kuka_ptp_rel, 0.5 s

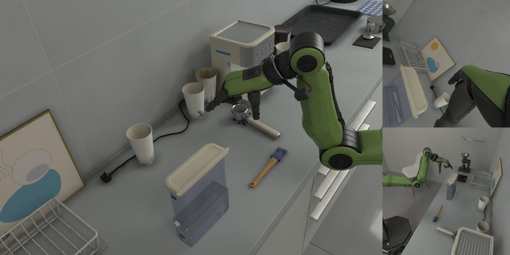R joints 75 19 90 -111 -10, 637 -340 367, 23 -27 -94, 95 -14 27, 72, tips 15 -12 123, 15 106 124, 6 44 74, -10 40 66. Torso joints 683. Camera 741 329 868, 0 -78 -62, -99 9 -11

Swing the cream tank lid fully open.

PTP_REL {A1 -26.05, A2 2.93, A3 27.74, A4 5.32, A5 9.34}
GRIP(71.6)
